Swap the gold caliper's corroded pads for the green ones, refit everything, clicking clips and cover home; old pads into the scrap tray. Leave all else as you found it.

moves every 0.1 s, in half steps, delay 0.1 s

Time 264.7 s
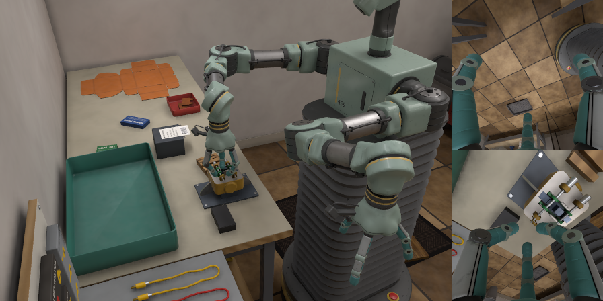C533 R492687510501600500580499560055t500464647i530518648m469517647e499623582 L572668406500600500458500591142t500582647i571459647m429459647e548631470

R506506418498378502500t500496500i504502500m496503500
R505516420498376500500i501500500
R507534426498382500500
R508556434500392500500
R506572448500412502500
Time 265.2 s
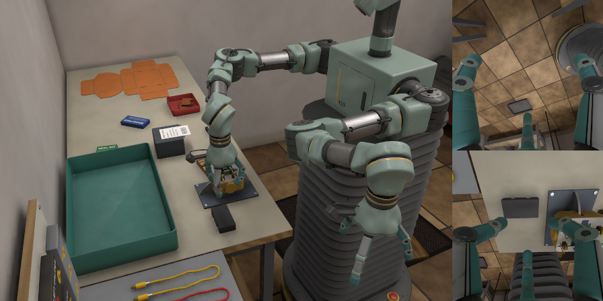C533 R493690493501600500509500600071t500456647i537522647m462522647e504623564 L572668406500600500458500591142t500582647i571459647m429459647e548631470

R506576466500438500500
R504566482498462500500e529564441 Le509516479
R505552495498478500500
R504534500498488502500
R506520503
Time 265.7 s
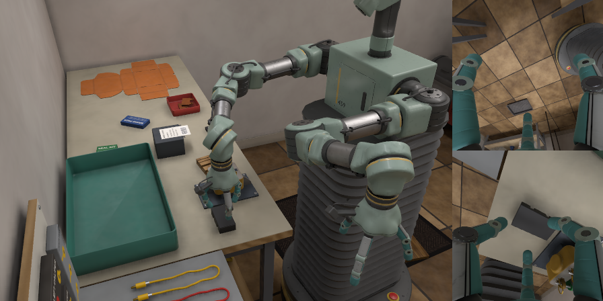C533 R493704486501600500472500596071t500456647i537522647m462522647e507631558 L572668406500600500458500591142t500582647i571459647m429459647e548631470

hold
R505502505500500500500
hold
R503500506
hold
hold
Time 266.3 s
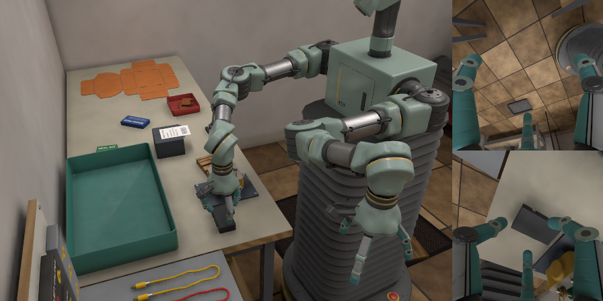C533 R494705486500600500470500595071t500456647i537522647m462522647e507632558 L572668406500600500458500591142t500582647i571459647m429459647e548631470

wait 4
R503518506
R503534506
R503550506
R503554506
R503548506
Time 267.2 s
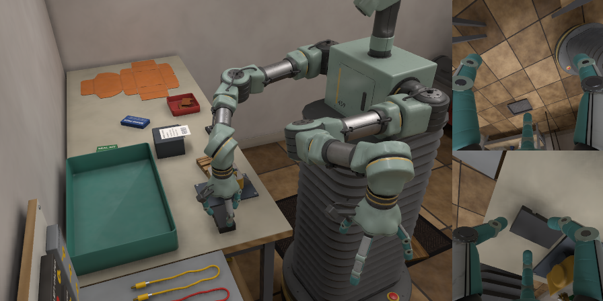C533 R493710486501600500470500596071t500456647i537522647m462522647e508636557 L572668406500600500458500591142t500582647i571459647m429459647e548631470

R503538506
R503522506500500502500
hold
hold
hold
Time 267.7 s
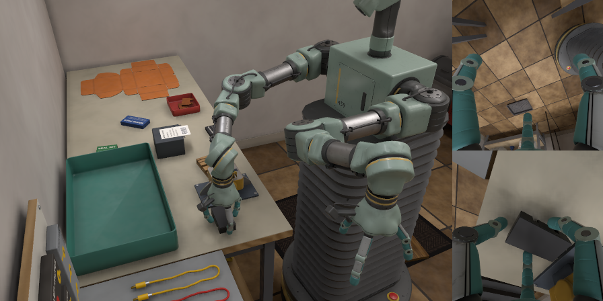C533 R493717486500600500470500595071t500456647i537522647m462522647e508639556 L572668406500600500458500591142t500582647i571459647m429459647e548631470

hold
hold
hold
R502498504
hold
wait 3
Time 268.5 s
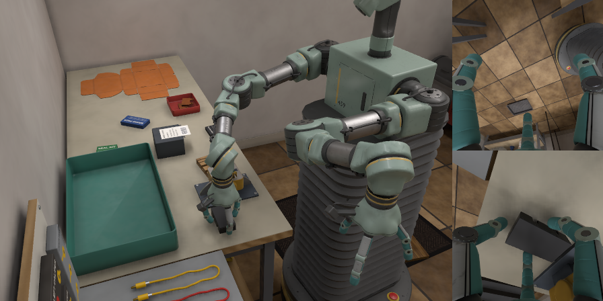C533 R493716486500600500470500596071t500456647i537522647m462522647e508639556 L572668406500600500458500591142t500582647i571459647m429459647e548631470

Rt500506500i495497500m504497500
hold
Rt500506500i495497500m505497500
Rt500506500i495497500m505498500
Rm505498500
Rt500503499i495497499m505498499
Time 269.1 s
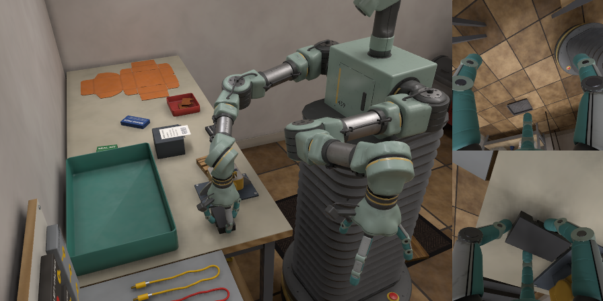C533 R493716486500600500470500595057t500465647i532518647m467519647e508639556 L572668406500600500458500591142t500582647i571459647m429459647e548631470

Rt500509497i487493495m513493496
Rt500513496i481490493m518490494
Rt500512496
Rt500512496i482491494m519491494
Rm518491494
Rt500511496
R503494506
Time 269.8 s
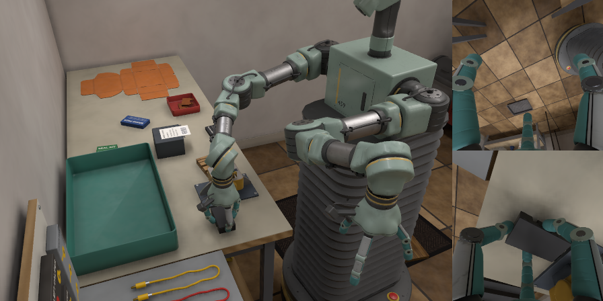C533 R493716486500600500470500595053t500468646i531517646m468517646e508639556 L572668406500600500458500591142t500582647i571459647m429459647e548631470

R503486506
R503476506
R505470507t500512496i481491493m519491493
R505464507i480490493m520490493
R503456506
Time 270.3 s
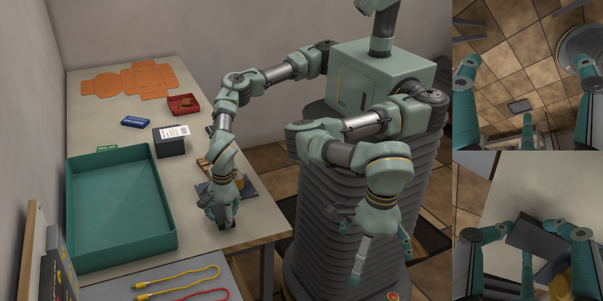C533 R493712486500600500470500595053t500468646i531517646m468517646e508636557 L572668406500600500458500591142t500582647i571459647m429459647e548631470

R503454506
R503460506
R503472506
hold
hold
